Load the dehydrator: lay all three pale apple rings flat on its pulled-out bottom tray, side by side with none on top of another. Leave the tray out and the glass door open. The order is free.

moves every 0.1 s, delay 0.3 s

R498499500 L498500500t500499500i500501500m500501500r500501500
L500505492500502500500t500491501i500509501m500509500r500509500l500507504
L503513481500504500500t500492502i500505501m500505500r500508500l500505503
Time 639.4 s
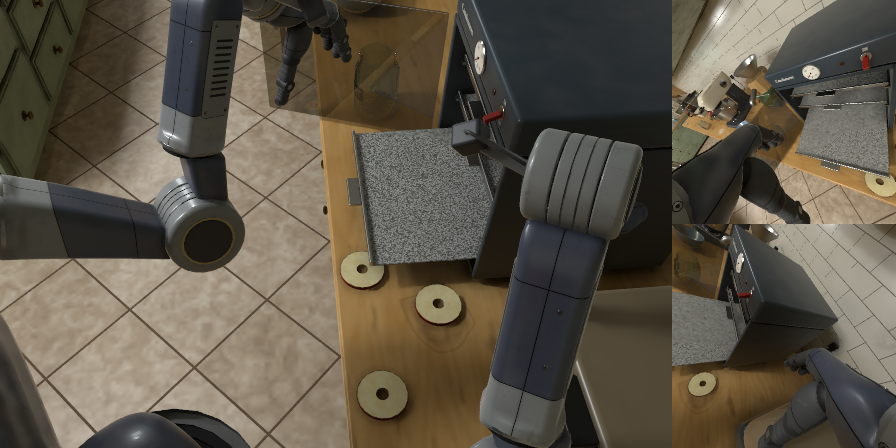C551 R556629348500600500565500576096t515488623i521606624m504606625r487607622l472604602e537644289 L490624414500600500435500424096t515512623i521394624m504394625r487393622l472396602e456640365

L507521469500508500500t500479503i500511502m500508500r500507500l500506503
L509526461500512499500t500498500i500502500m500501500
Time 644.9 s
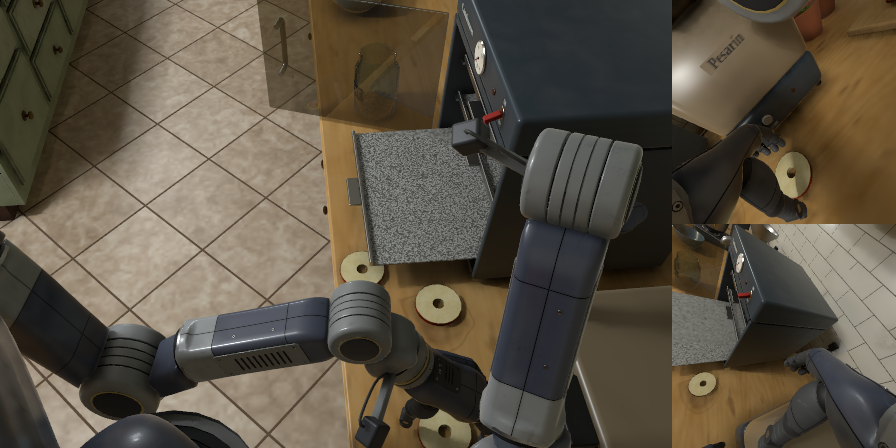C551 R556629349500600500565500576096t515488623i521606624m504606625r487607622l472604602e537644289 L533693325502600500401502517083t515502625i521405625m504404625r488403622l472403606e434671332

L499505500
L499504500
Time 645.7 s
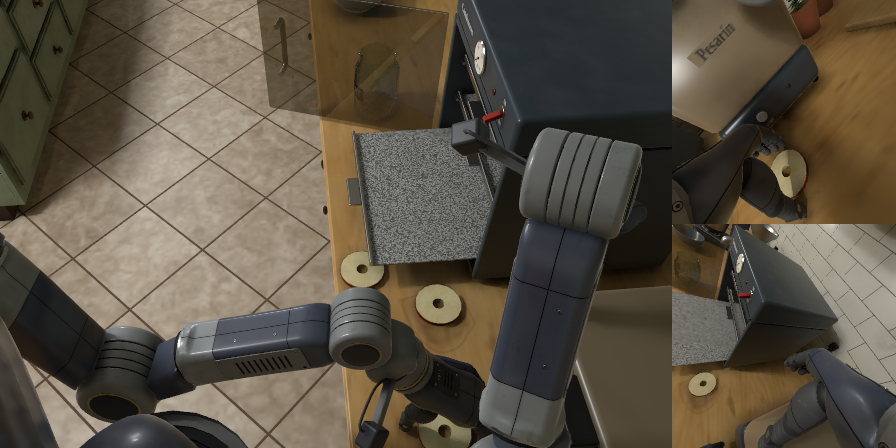C551 R556629348500600500565500576096t515488623i521606624m504606625r487607622l472604602e537644289 L533696324501600500402501518083t515503624i521405625m504404625r488403622l472403606e434671332

hold
Lt500498500i500502500m500502500r500501500l500499499
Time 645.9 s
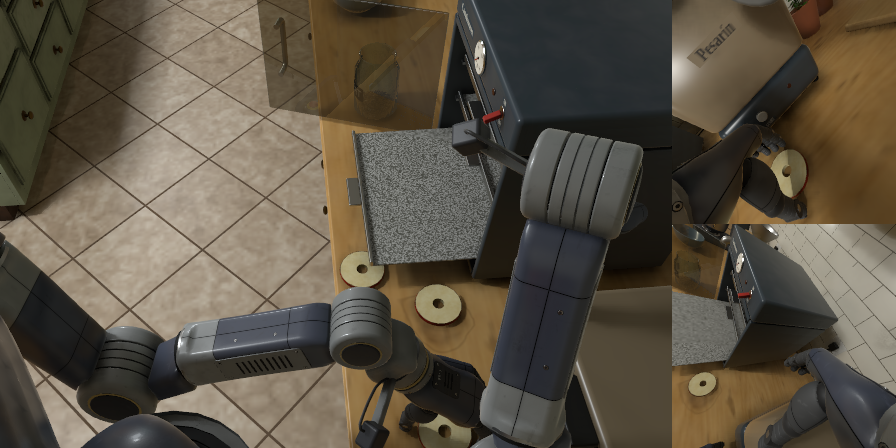C551 R556629348500600500565500576096t515488623i521606624m504606625r487607622l472604602e537644289 L532696324501600500402501518082t515502624i521405625m504404625r488403622l472403606e433671332

Lt500490500i500511500m500510500r500510500l501505502
Lt500488500i500512500m500512500r500512500l501511503
Lt500488500i500512500m500512500r500512500l500513503
Lt500496500i500505500m500505500r500505500l500508501
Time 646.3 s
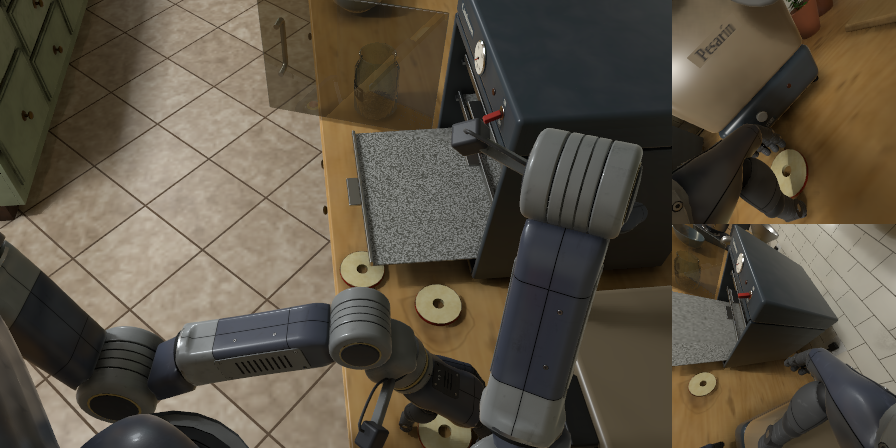C551 R556629348500600500565500576096t515488623i521606624m504606625r487607622l472604602e537644289 L532696324501600500402501518076t515499624i521409625m504408625r488407622l472404606e433671332

Lt500498500i500501500m500499500r500505500l500504500
Lt500496500m500499500
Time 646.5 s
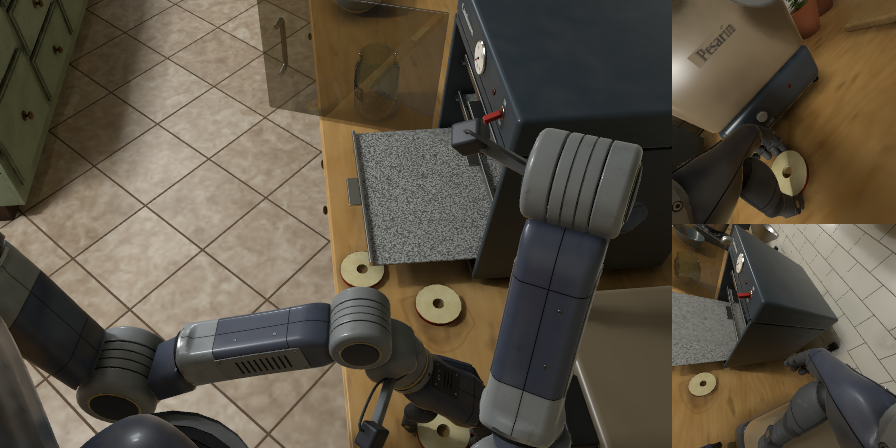C551 R556629348500600500565500576096t515488623i521606624m504606625r487607622l472604602e537644289 L532696324501600500402501518063t515494624i521416625m504415625r488415622l473414609e434671332

Lt500495500i500502500m500501500r500503500l500502500
L498499500
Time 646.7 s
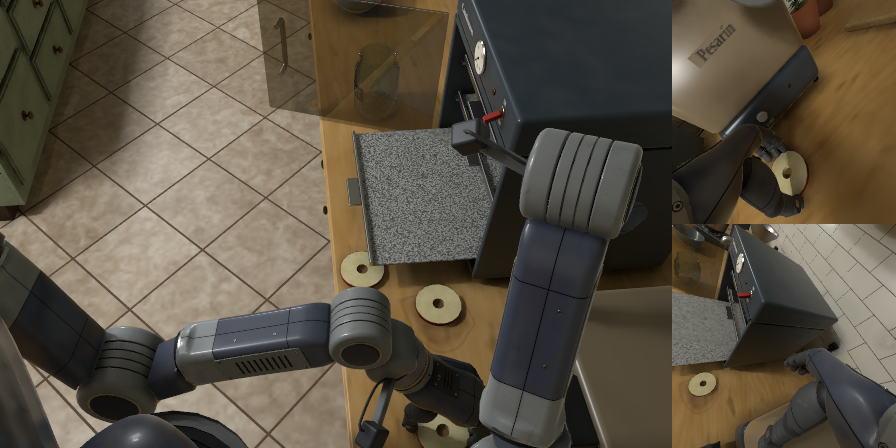C551 R556629348500600500565500576096t515488623i521606624m504606625r487607622l472604602e537644289 L532696324501600500402501518063t515494624i521416625m504416625r488418622l473417609e434671332

L499497500t500495500r500501500
L499494500r500501500
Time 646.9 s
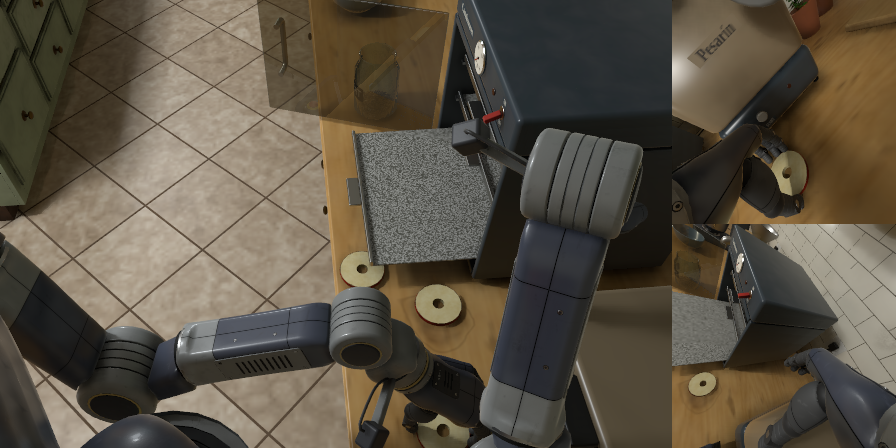C551 R556629348500600500565500576096t515488623i521606624m504606625r487607622l472604602e537644289 L532696324501600500402501518063t515493624i521416625m504415626r488420622l472419609e434671332

L499490500
L499487500
L498486500
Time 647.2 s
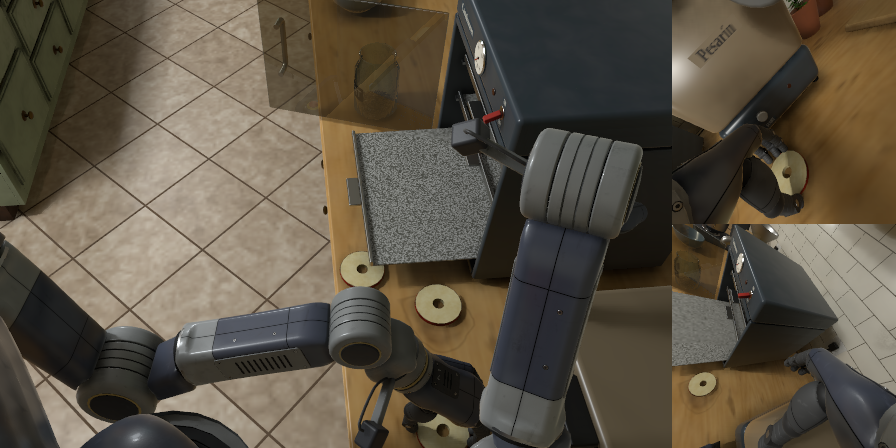C551 R556629348500600500565500576096t515488623i521606624m504606625r487607622l472604602e537644289 L532695324501600500402501518063t515493624i521416625m504415626r488421622l472419609e434671332

L498486500
L499491500
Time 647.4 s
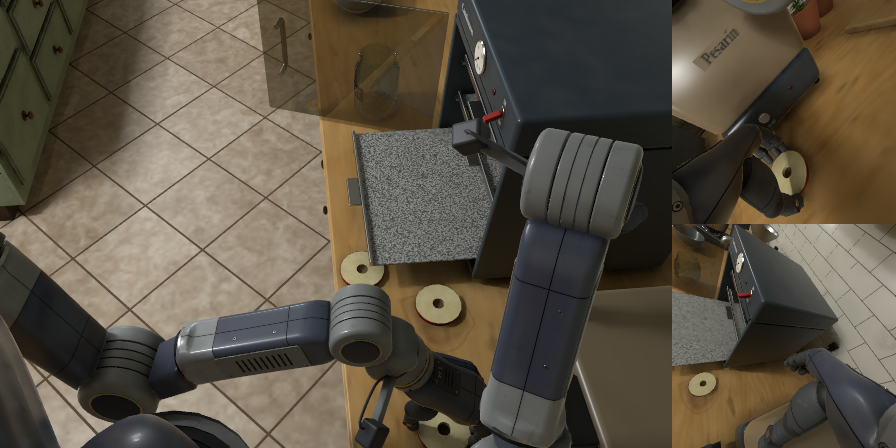C551 R556629348500600500565500576096t515488623i521606624m504606625r487607622l472604602e537644289 L532693324501600500402501518062t515493624i521416625m504415626r488421622l472419609e435670332

L499496500
hold
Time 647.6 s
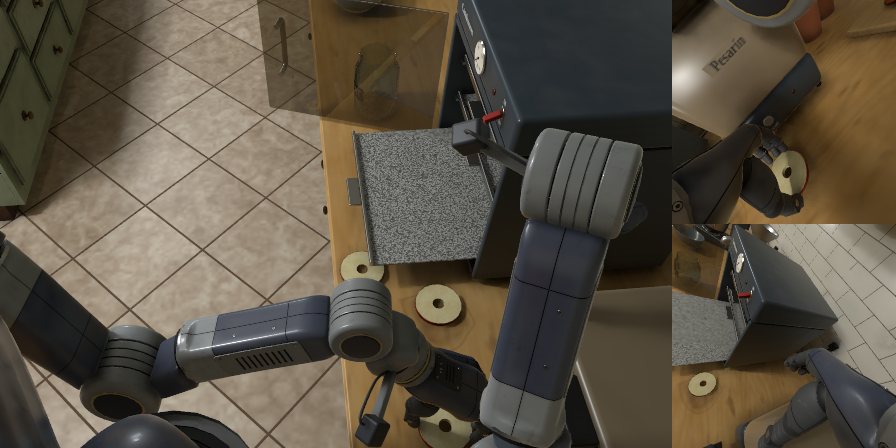C551 R556629348500600500565500576096t515488623i521606624m504606625r487607622l472604602e537644289 L532690324502600500402502518062t515493624i521416625m504415626r488421622l472419609e435670332

hold
L498491511500499500500
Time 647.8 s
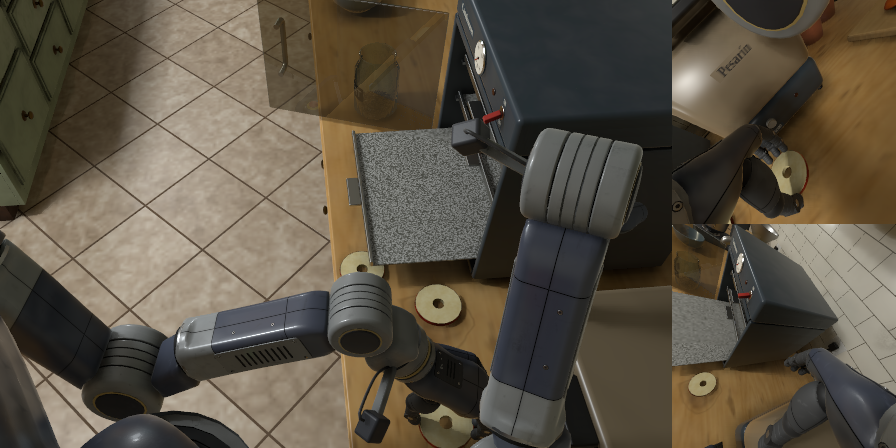C551 R556629348500600500565500576096t515488623i521606624m504606625r487607622l472604602e537644289 L532689324501600500402501518062t515493624i521416625m504415626r488421622l472419609e436669332

L498483525
L498482538500499500500
